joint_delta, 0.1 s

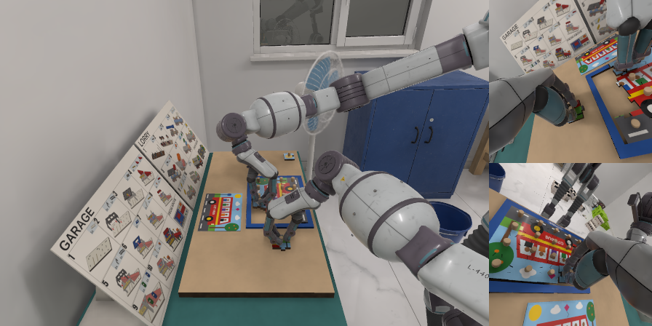R joints 74 16 -64 55 90 -101 -132, 733 -44 859, 10 18 -98, -96 27 -5, 0, tips 21 46 153, 33 65 154, 9 68 154. L joints 58 40 -69 111 16 -84 80, 652 117 851, 3 1 -100, -97 -24 -3, 4, tips 22 -45 153, 34 -71 155, 9 -70 155. Torso joints 538. Base. Camera 648 749 1451, 14 -86 -50, -99 -15 -3

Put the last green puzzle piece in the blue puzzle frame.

R504490495481498491500499t501504499i499498499m500499500 L500500500500500501500496t500499500i500503500m500502500 B500500500
